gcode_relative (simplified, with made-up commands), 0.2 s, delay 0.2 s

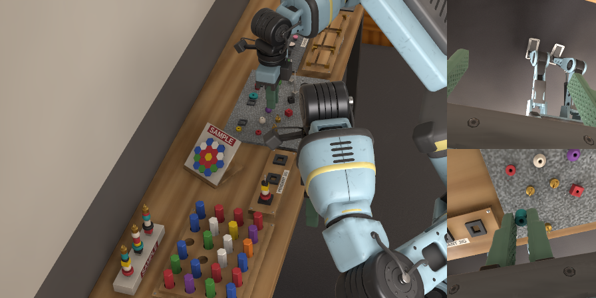R 562 -155 933, -1 0 -100, -3 -100 0, 13. L 355 293 1093, 0 0 -100, 0 -100 0, 110. Base. Camera 187 1230 2040, 26 -71 -66, -95 -30 -5

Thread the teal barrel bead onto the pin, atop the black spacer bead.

T1 G91 G1 X-8.6 Y46.9 Z8.9 A-0.2 B0.1 C0.7 S8.7
